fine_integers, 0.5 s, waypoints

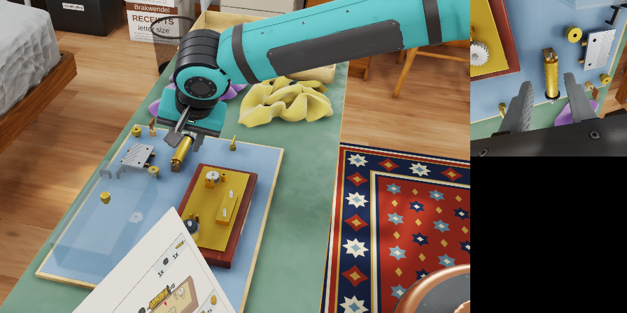R 770 47 90, 31 -23 -92, 92 31 23, 36. Camera 429 679 662, 27 -71 -65, -93 -37 2
76973,4685,9013,16508,21988,37,3641

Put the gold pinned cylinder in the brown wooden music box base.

79306,442,6413,18509,20534,850,3640
